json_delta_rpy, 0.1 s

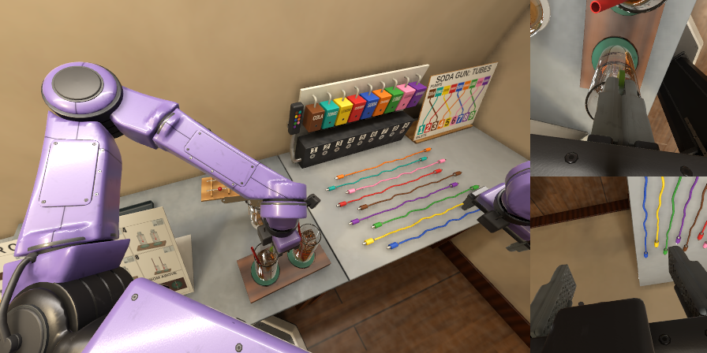R 488 -377 1115, 33 -38 -86, 76 65 0, 94. L 313 62 1026, 0 0 -100, -73 -69 0, 4. Base. Head 20 51. Camera 122 26 1537, 59 22 -78, 34 -94 0

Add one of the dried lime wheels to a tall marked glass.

{"left": {"position": {"x": -0.1, "y": 0.2, "z": -3.0}, "grip": 0.00}}
